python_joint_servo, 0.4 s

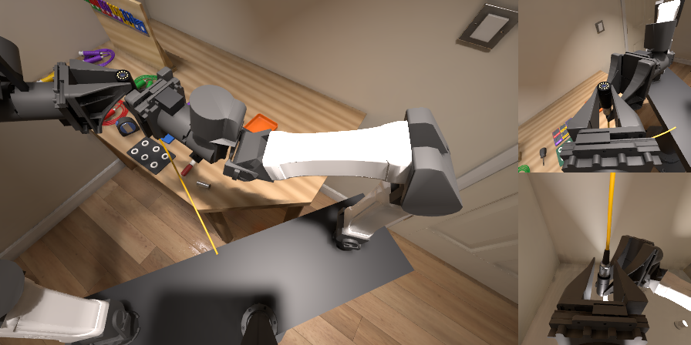R joints 56 -2 113 -36 109 -6, 388 82 406, 78 58 24, -60 80 -1, 33. L joints 8 10 68 75 16 107, 376 79 459, -1 -97 -25, -98 5 -17, 22. Camera 16 -23 689, 46 -17 -87, -35 -94 0
right.servo_j([0.978, -0.029, 1.977, -0.630, 1.898, -0.096])
right.gripper.move(0.033)
left.servo_j([0.139, 0.182, 1.191, 1.314, 0.285, 1.868])
left.gripper.move(0.022)

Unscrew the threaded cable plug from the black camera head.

right.servo_j([0.635, 0.046, 1.863, -0.591, 0.851, 0.003])
left.gripper.move(0.012)
